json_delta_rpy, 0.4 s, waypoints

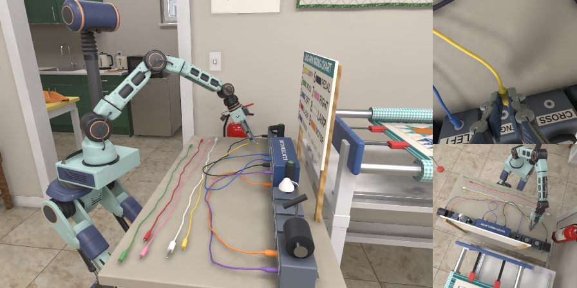R 553 477 64, 47 14 -87, -28 96 0, 11. Base. Camera 918 -838 548, -37 86 -35, 92 39 0

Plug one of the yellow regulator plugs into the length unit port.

{"arm": {"position": {"x": 9.6, "y": -1.1, "z": -13.6}, "rotation": {"roll": 0.4, "pitch": -0.5, "yaw": -0.8}, "grip": 0.00}}
